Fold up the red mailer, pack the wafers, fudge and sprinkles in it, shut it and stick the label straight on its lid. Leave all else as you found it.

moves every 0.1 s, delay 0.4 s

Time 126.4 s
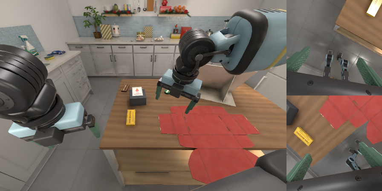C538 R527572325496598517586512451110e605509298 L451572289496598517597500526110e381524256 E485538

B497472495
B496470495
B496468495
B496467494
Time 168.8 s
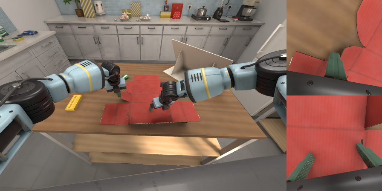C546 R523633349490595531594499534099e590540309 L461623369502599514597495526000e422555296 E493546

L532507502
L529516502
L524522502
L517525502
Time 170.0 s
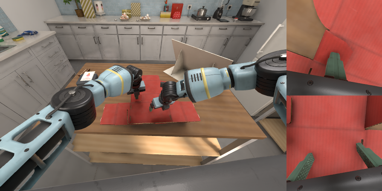C546 R523633350489595531594499534099e590540309 L488631370502599514597494525000e452561296 E493546

L495474481502508501500e466475500
L497485487501505501500e480484500
Le494495500
hold
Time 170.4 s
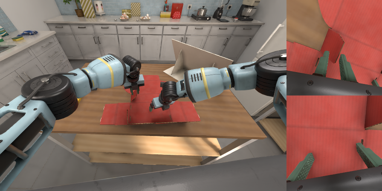C546 R522633349489595531594499534099e590540309 L486615367502599516598494520030e440552298 E493546

hold
hold
hold
R508491493497511504486 L500501501
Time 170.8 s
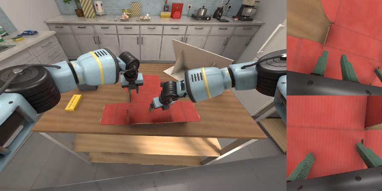C546 R523633349489595531594499534099e590540309 L485609361502598518599495514030e430545298 E493546

R514471488496524507471e523483489
R516455487497530509500e528476485
R517454483497531510469e528478483
R519466479496531511500
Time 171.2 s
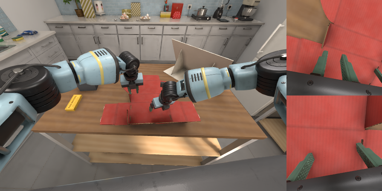C546 R523633349490595531594499534099e590540309 L485609362502598518599495514030e430545298 E493546

R519474477495531512485 L501502499500502500514
R520486474494531514500 L508508488503508501500
R520495472494530516487 L516513476506514502527
R520503469493529517500 L518515472507516502500
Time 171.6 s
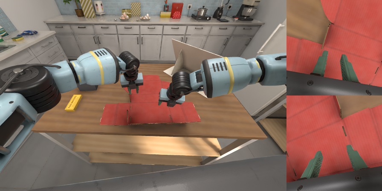C546 R529617343490595530599512493057e601532303 L485609362502598518599495514030e430545297 E493546

R521506468493529518487e538515465 L517516474507516502508
R521508468494529518500e536516461 L516521476506514501500
R521509468494528517491 L513526479504511501500
R521510469493528517500 L507531487502506501500
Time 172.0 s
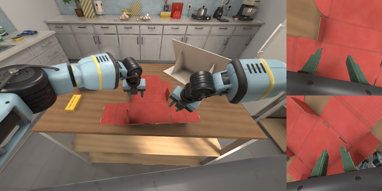C546 R539610330482594528576531444029e617533293 L489613355503597523600497499058e428545297 E493546

R520512474494527517495 L503534495500502500500
R517523489496520512500 L500529500
R513531503497511506500 L500521500
R507523506498505503500 L500512500
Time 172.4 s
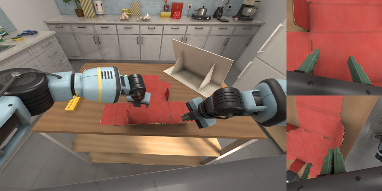C546 R548612316470591530535540415003e633540276 L496622345506595530598500480066e426547297 E493546

hold
hold
hold
hold
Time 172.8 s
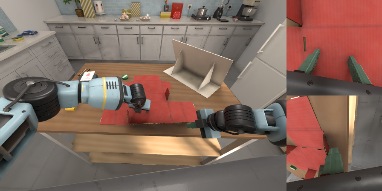C546 R555622313464587533506537407000e640547263 L496632345506595531598500479066e427553297 E493546

hold
R500500502
R500500503
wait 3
R497509508500500500510 L500510500
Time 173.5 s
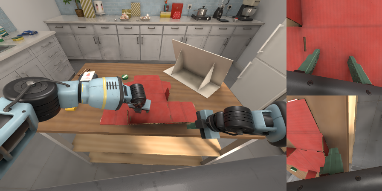C546 R555623313464587533505537407000e640548263 L496632345506595531598500479066e427553297 E493546

R494516515500501500517 L500511500
R494510519e490499520
R496499519500501500516e493495514
R495499517
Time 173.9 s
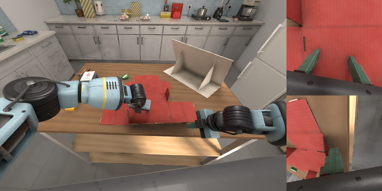C546 R555623314464587533505537407000e640548264 L496632345506595531598500479066e427553297 E493546

R494499514500500499518
R489498510
R485496509500500500513
R478497507
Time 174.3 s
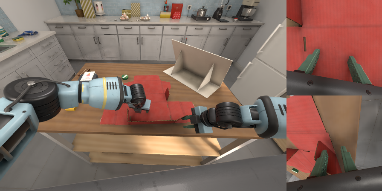C546 R552626321464587534504537407033e637548271 L496632346506595531598500479066e428554297 E493546

R472498506500500500494
R471500502e482500524
R474501499500500500484e482501521
R477502496e485503517
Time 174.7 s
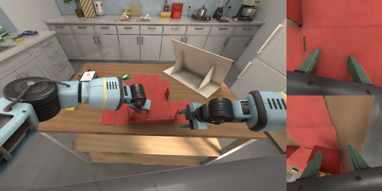C546 R547625324465587533504537407059e633547277 L496632346506595531598500479066e428554297 E493546

R480503495500500501481e487505513
R485503495e490504510
R489502497500500500488
R493502497
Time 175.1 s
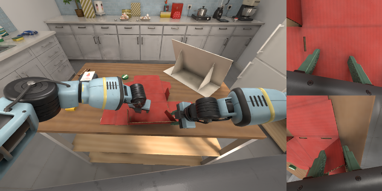C546 R535625324465587534504537407037e625548287 L496632346506595531598500479066e428554297 E493546

R496501499
hold
R500499500500500500517
R503490499
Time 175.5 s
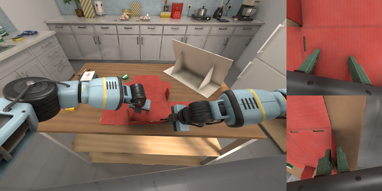C546 R530625321465587534504537407012e620549292 L496632345506595531598500479066e427553297 E493546

R506477497500500500517
R512466496
R516460499500498499500
R513469512500489494500e507475491
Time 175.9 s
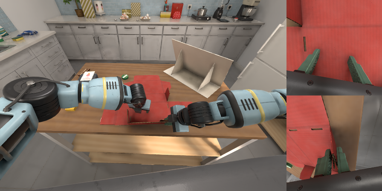C546 R529625320464587534504538407020e620549292 L496632345506595531598500479066e428553297 E493546

R509482527500479488500e492475506
R505492539500473485500e481479517
R503497545501470484500
R503499547501469483500
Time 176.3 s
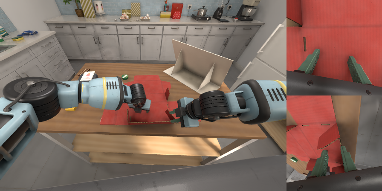C546 R534610320465587534508538408030e626543286 L496632346506595531598500479066e427554297 E493546

R503499546501470483500
R502500544502471484500
R501502541503473485503
R500504536503478488500e471498517
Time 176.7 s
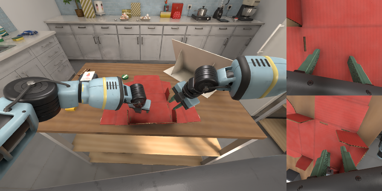C546 R536606336475594522552533421030e619534291 L496632345506595531598500479066e428553297 E493546

R499505532503482491500
R498506529503483492500
R498508528503484492504
R499509528503485493500
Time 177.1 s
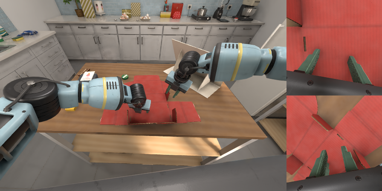C546 R537607355489598517585518451033e605532301 L496632345506595531598500479066e428553297 E493546

R501510528504486494496
R504518529505490496500
R507526529506495498485
R506532522
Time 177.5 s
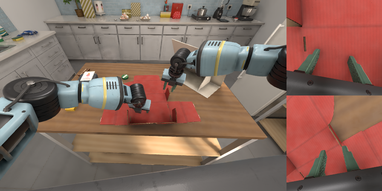C546 R536609367497598519596508474037e594533307 L496632345506595531598500479066e428553297 E493546

R503536514501500500481
R499537509 L500512500
hold
hold
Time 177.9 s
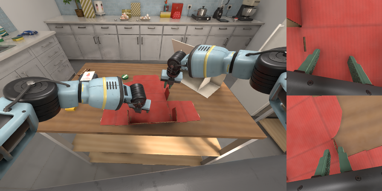C546 R537615379499597526599504487019e588539310 L496632346506595531598500480066e428554298 E493546

hold
hold
R503509502499502499508
R500499502500500499516
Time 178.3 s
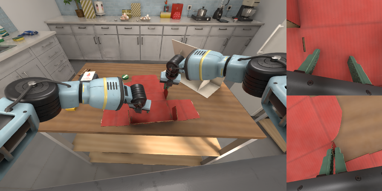C546 R536620382497596527599506490006e586543312 L497632346506595531598500480066e428554298 E493546

R499496504500500499500
R498493505500499499509
R500499505499499499500
R500503505499498499497
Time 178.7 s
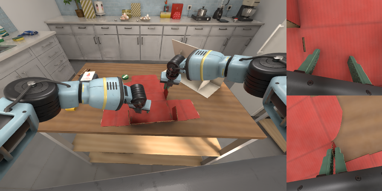C546 R536620381496596527599506491014e586543311 L496631345506595531598500480066e428554297 E493546

R500508505
R500513504
R500515504499500500497
R500514504
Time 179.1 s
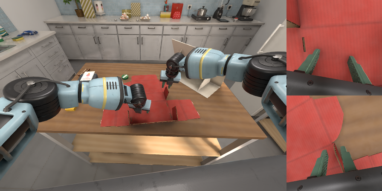C546 R536618382497596527600505493030e585542311 L496631345506595531598500480066e428553297 E493546

R500510503
R500505502
hold
R500502501500500500497
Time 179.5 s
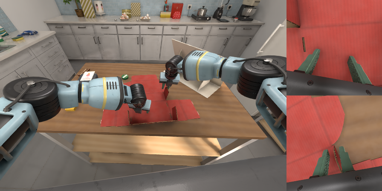C546 R536622384497597526600505494024e583545312 L496632345506595531598500480066e428553297 E493546

hold
R500502502500501500497
hold
R500502501500500500497
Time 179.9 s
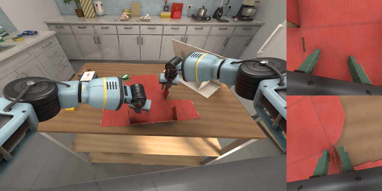C546 R535624384497597526600505494021e582547312 L496632345506595531598500480066e428553297 E493546

hold
R500502501500500500497
R500501502e498497500
R500501502499500500497
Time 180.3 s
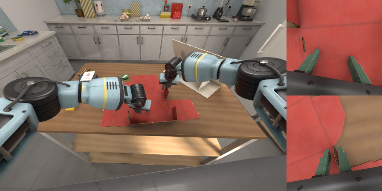C546 R535624384497597526600505494015e582547312 L496632345506595531598500480066e428553297 E493546

hold
R500503501500500500497
R500502501
hold
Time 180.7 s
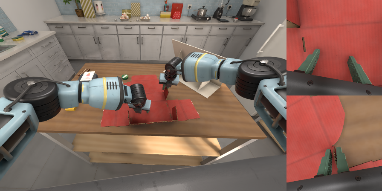C546 R535624384497596526600505494008e582546312 L496632345506595531598500480066e428554297 E493546

hold
R502495494500499499500
R502488487501498499507
R502486481501497499500
